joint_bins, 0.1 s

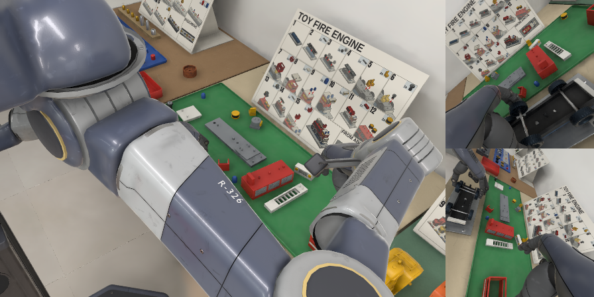R joints 78 81 -102 94 112 -55 -57, 441 -289 191, 0 0 -100, 47 89 0, 96, tips 15 -9 124, 24 101 126, 6 103 125, -10 40 66, -22 39 60. L joints 18 -25 -53 114 -38 -66 31, 316 25 76, -1 0 -100, -100 2 1, 76, tips 15 -4 125, 23 -96 126, 6 -95 125, -11 -43 56, -22 -42 51. Torso joints 692. Base. Camera -5 -564 748, 43 59 -68, 81 -58 1

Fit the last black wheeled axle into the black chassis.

128 128 128 128 128 128 128 254 128 128 128 128 128 128 128 128 128 128 128 128 128 128 128 127 127 130 127 128 130 128 163 128 128 128 128 128 128 128 128 128 128 128 128 128 128 128 128 128 128 128
